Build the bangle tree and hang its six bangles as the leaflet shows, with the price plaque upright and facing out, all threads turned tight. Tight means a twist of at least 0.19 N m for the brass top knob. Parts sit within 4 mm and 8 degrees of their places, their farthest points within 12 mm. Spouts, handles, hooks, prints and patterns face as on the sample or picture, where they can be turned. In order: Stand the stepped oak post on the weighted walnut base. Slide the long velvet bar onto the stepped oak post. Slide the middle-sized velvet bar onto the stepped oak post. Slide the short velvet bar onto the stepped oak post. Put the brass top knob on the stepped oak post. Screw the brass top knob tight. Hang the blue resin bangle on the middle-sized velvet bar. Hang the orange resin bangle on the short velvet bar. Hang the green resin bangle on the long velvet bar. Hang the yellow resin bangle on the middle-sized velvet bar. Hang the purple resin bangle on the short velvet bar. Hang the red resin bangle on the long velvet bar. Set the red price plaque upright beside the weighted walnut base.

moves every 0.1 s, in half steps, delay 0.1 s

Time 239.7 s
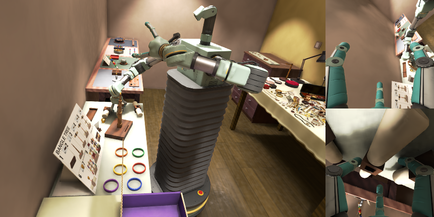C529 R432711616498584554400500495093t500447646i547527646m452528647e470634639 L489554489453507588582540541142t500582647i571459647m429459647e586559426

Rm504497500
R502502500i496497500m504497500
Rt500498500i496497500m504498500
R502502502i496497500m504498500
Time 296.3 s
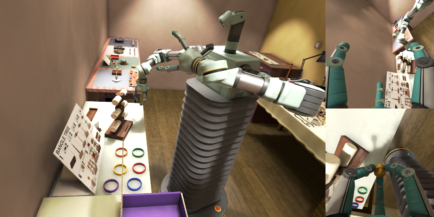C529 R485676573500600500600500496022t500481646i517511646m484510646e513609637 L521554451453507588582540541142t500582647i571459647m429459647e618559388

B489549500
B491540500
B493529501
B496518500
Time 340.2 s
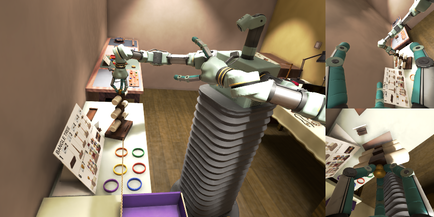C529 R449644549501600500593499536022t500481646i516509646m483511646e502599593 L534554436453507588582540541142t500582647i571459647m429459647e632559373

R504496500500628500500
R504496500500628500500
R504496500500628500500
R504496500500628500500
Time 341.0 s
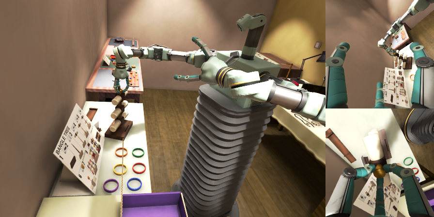C529 R449644549500600500542500409022t500481646i516509646m483511646e502592596 L534554436453507588582540541142t500582647i571459647m429459647e631559373

R504496498500574500500
R502496498500568500500i465481471m534477471
R502494498500566500500
R502494500500566500500
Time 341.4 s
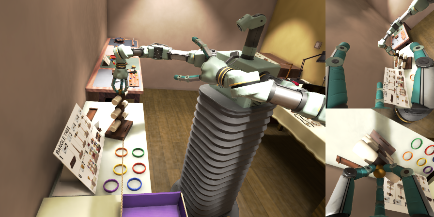C529 R449644549500600500494500400022t500481646i516509646m483511646e502590596 L534554436453507588582540541142t500582647i571459647m429459647e631559373

R504494500500568500500
R504494500500568500500
R504494498500566500500
R502494498500566500500
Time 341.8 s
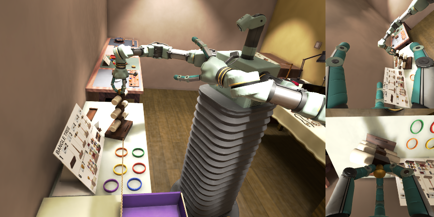C529 R449644549500600500455500410022t500481646i516509646m483511646e502588596 L534554436453507588582540541142t500582647i571459647m429459647e631559373

R502494498500566500500
R502494498500568500500
R504494500500568500500
R504494500498568500500
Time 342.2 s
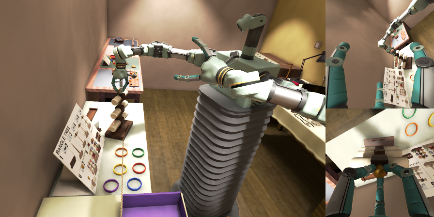C529 R449644548500600500421500438022t500481646i516508646m484511646e502586596 L534554436453507588582540541142t500582647i571459647m429459647e632559373

R502494500498566500500i463483471m532476472
R502494500500564500500
R502494498500552500500
R504494498500540500500i461485471m530474473
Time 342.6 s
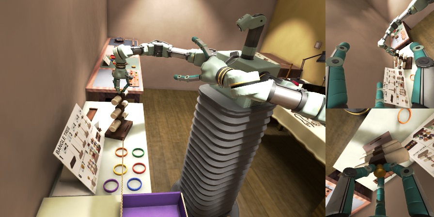C529 R449644549500600500405500468022t500481646i518507646m485512645e502585596 L534554436453507588582540541142t500582647i571459647m429459647e632559373

R504494498500530500500
R504494498500524500500i460487470m528472473
R504496500500492500500
hold
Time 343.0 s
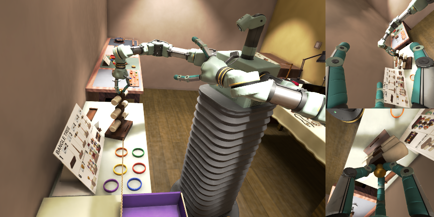C529 R449644548500600500401500488022t500481646i519506646m486513645e502584596 L534554436453507588582540541142t500582647i571459647m429459647e632559373

Ri459488470m528471473
hold
hold
R502496500500514500500
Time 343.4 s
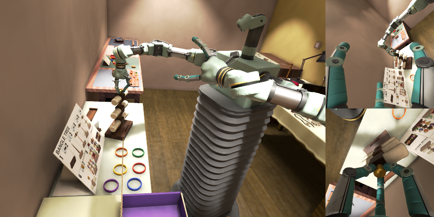C529 R449644548500600500402500481022t500481646i518507646m485512645e502584596 L534554436453507588582540541142t500582647i571459647m429459647e632559373

R502496500500524500500
R502496500500532500500
R504496500500534500500t501529482i459488469m528471472
R504496500500528500500
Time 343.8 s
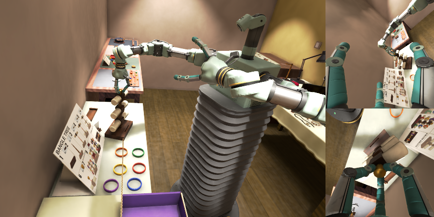C529 R448644548500600500400500490022t500481646i518507646m485512645e502584596 L534554436453507588582540541142t500582647i571459647m429459647e631559373

R504496500500522500500
R504496500500516500500
R504496500500516500500t501529483i459489470m528470472
R504496500500496500500
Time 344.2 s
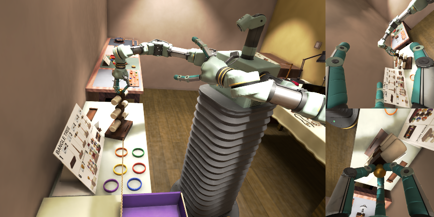C529 R448644548500600500400500503022t500481646i518507646m485512645e502583596 L534554436453507588582540541142t500582647i571459647m429459647e631559373

Rt501529482i458490469m527469471
hold
hold
hold
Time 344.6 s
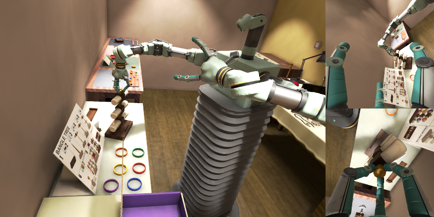C529 R449644548500600500400500501022t500481646i517508646m484511645e502584596 L534554436453507588582540541142t500582647i571459647m429459647e631559373

R502496500500514500500
R502496500500526500500
R504496500500534500500t501529482m527468471
R504496500500536500500
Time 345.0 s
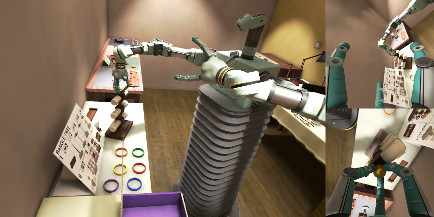C529 R448644548500600500400500508022t500481646i517507646m485511645e502583596 L534554436453507588582540541142t500582647i571459647m429459647e631559373

R504496500500490500500
Rt501529482i458491469
Rt501529482
Rt501529482
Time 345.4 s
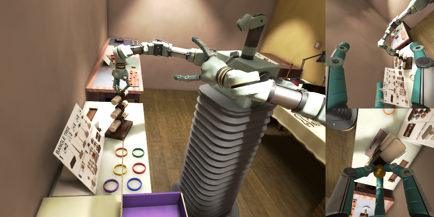C529 R448644548500600500400500506022t500481646i516509646m483510646e502583596 L534554436453507588582540541142t500582647i571459647m429459647e631559373

Rt501529483i460489470
Rt501516493i477492488m518482488
Rt500500499i500499500m501500500
Rt500499500i501501500m499500500
Rt500498500i502502500m498501500
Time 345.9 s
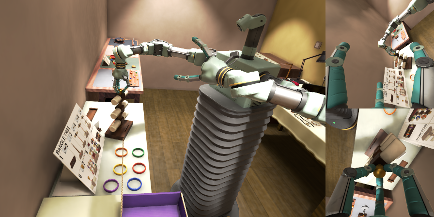C529 R448644548500600500400500505023t500480646i517509646m482511646e502583596 L534554436453507588582540541142t500582647i571459647m429459647e632559373

R502498500t500497500i502503500m497501500
Rt500494500i505505500m494502500
Rt500494500i506504500m494502500
Rm496501500
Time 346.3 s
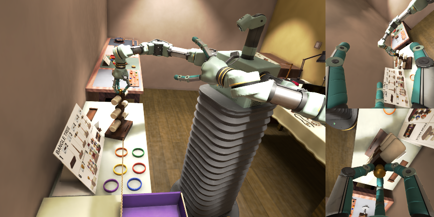C529 R448644548500600500400500506031t500476646i520512646m479513646e501583596 L534554436453507588582540541142t500582647i571459647m429459647e631559373

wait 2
R504496502
hold
R504494504t500504500i496498500m504498500
hold
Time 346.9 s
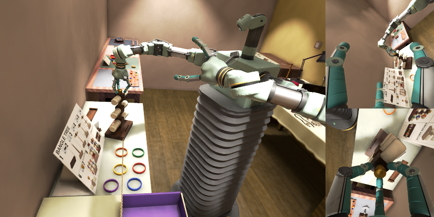C529 R449644549500600500400500506040t500472646i525514646m475514646e502583596 L534554436453507588582540541142t500582647i571459647m429459647e631559373

Ri496498500m504498500
Rt500504500i496498500m504498500
Rt500504500i496498500m504498500
Ri496498500m504498500
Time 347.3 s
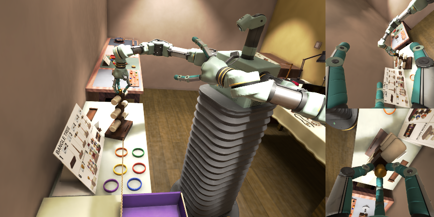C529 R449644549500600500400500506031t500476646i521512647m479512646e502583596 L534554436453507588582540541142t500582647i571459647m429459647e631559373

Rt500504500i500499500m501500500
Rt500504501i500500499m500501500
Rt500499500i498499499m501500499
Rt500510495i483491492m516490492
Rt500521488i470483481m530482481
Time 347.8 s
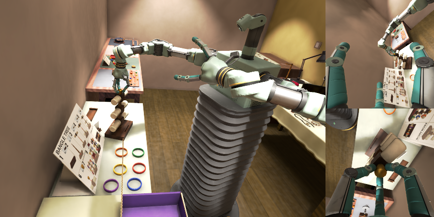C529 R449644549500600500400500506025t500481646i519511646m482511646e502583596 L534554436453507588582540541142t500582647i571459647m429459647e631559373

Rt500529481i463479470m537479470
Rt500528482i464480471m536480471
Ri464481472
Rt500527483
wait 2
R504496500500496500500
R504496500500492500500
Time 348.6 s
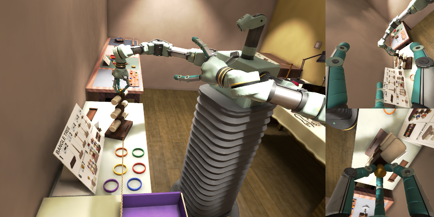C529 R449644549500600500400500506022t500482645i517510646m483510646e502583596 L534554436453507588582540541142t500582647i571459647m429459647e631559373

R504496500500488500500
R504496500500486500500
R504496500500486500500
R504496500500486500500
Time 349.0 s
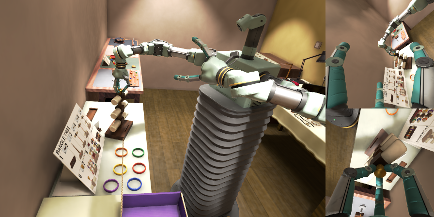C529 R449644549500600500400500499022t500482645i516510646m482509646e502584596 L534554436453507588582540541142t500582647i571459647m429459647e631559373

R504496500500488500500
R504496500500486500500
R502496502500486500500
R502496502500486500500i466479473m537482472
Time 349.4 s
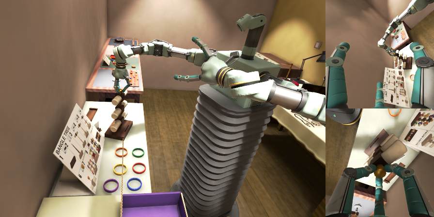C529 R449644549500600500400500492022t500482645i516511646m482509646e502584596 L534554436453507588582540541142t500582647i571459647m429459647e631559373

R502496502500488500500
R504496500500488500500
R504496500500486500500
R504496500500486500500i468478473m538483471
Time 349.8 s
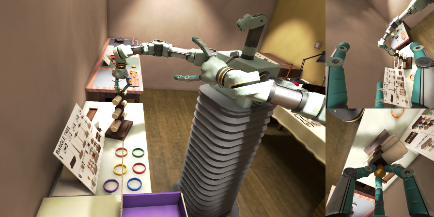C529 R449644549500600500401500484022t500482645i515511646m481508646e502584596 L534554436453507588582540541142t500582647i571459647m429459647e631559373

R502496500500488500500
R502496500500492500500
R502496500500494500500i469476473m539485471
hold
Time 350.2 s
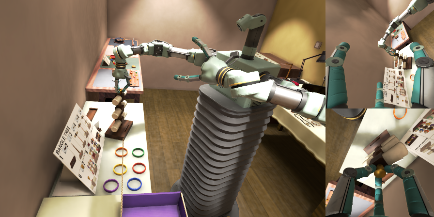C529 R449644549500600500402500478022t500482645i515512645m481507646e502584596 L534554436453507588582540541142t500582647i571459647m429459647e631559373

R504496502500494500500
R504496500500500500500m540486471
hold
hold
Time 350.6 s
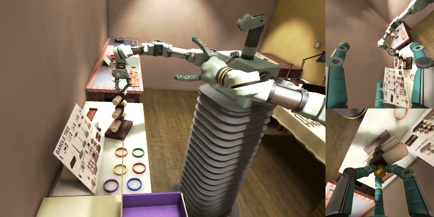C529 R449644549500600500403500478022t500482645i515512645m481507646e502585596 L534554436453507588582540541142t500582647i571459647m429459647e631559373

Rt499527483i470475473m540487471
hold
Rt499521488i476479481m531486479
Rt500507496i491492495m512496495
Rt500499500i500501500m499500500
Rt500498500i502501500m499501500
R502498502t500497500i503502500m498502500
Rt500497500i504501500m498502500
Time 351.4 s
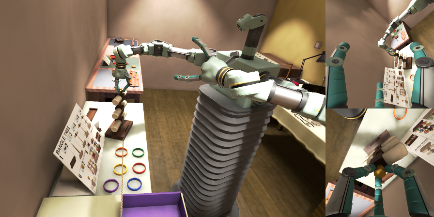C529 R449644549500600500402500478026t500480645i516513646m478508646e502584596 L534554436453507588582540541142t500582647i571459647m429459647e631559373

Rt500491500i510503500m494506500
Rt500492501m495506500
Rt500493501i507502501
Rm499503500
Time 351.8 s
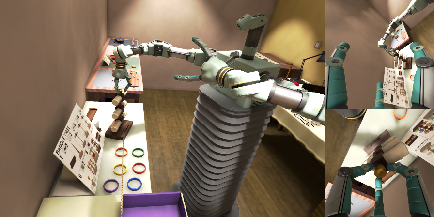C529 R449644549500600500402500478042t500471646i525516646m474513646e502585596 L534554436453507588582540541142t500582647i571459647m429459647e631559373

hold
Ri500499500
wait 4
R502498500
hold
hold
R504482500
R504464500
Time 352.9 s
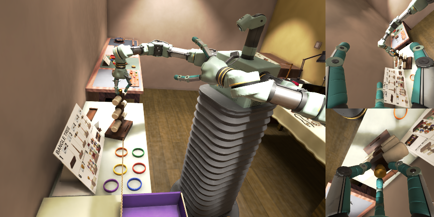C529 R449644549500600500403500478045t500469646i527515647m473515646e502584596 L534554436453507588582540541142t500582647i571459647m429459647e631559373

R504446500
R504438500500498500500
R504436494500482502500
R506444488498464504500t500495500i504502500m496502500
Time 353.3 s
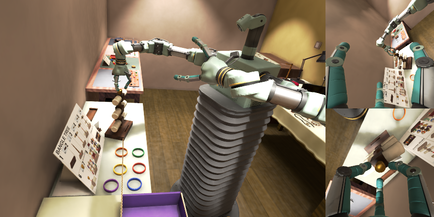C529 R449637549500600500403500477045t500469646i527515647m473515646e502581596 L534554436453507588582540541142t500582647i571459647m429459647e631559373

R510456476498448506500t500487500i511506500m489506500
R514470466498440508500t500479500i518510500m482510500
R516484456498434510500t500475500i522513500m478513500
R518494452498432510500t500482500
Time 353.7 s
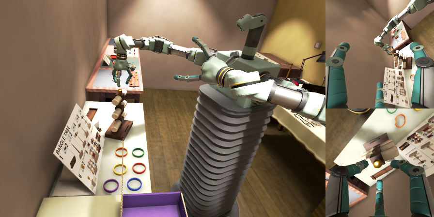C529 R450629545497600498412497453066t500458647i535520647m465520647e501579595 L534554436453507588582540541142t500582647i571459647m429459647e631559373

R520502448498432510500
R523508444498434510500
R523514442498434510500
R525518440500434510500
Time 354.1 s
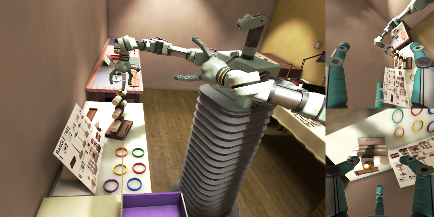C529 R452629536492600495438491422103t500440647i551530647m449530647e501581594 L534554436453507588582540541142t500582647i571459647m429459647e631559373

R525522438500434512500
R525524436500434512500
R527526436498434512500
R527528434498434514500
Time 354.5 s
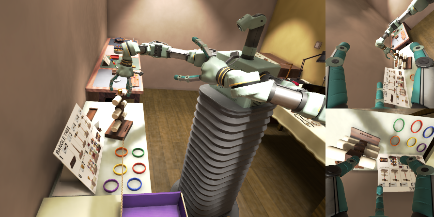C529 R456633525488599491473488404103t500440647i552530647m448530647e499586590 L534554436453507588582540541142t500582647i571459647m429459647e631559373

R527530434500434514500
R529534432500434516500
R529536434500436516500
R531538432500436518500
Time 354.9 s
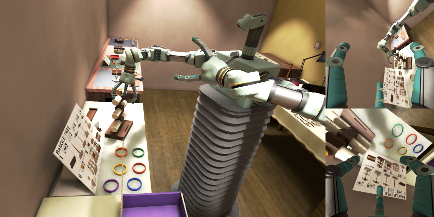C529 R460639514485598486514488402103t500440647i552530647m448530647e498592585 L534554436453507588582540541142t500582647i571459647m429459647e631559373

R529538432500436518500
R531540430500436520500
R531542430500436522500
R533544430500436522500
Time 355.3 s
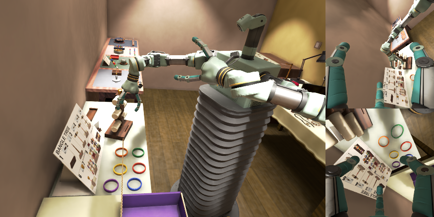C529 R465646501482596479551491414103t500440647i552530647m448530647e497600580 L534554436453507588582540541142t500582647i571459647m429459647e631559373

R533546430502436524500
R531546428502436524500
R533548428502438526500
R533550428500438528500
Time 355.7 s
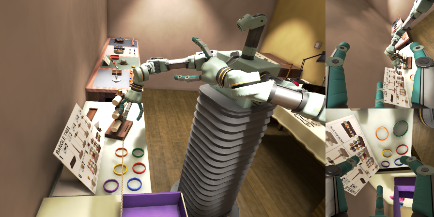C529 R470655487478593471583503444103t500440647i552530647m448530647e499611571 L534554436453507588582540541142t500582647i571459647m429459647e631559373

R533552428500440530500e518562456
R533552428502440530500e520562454
R533554428502442532500
R533556428502442534500
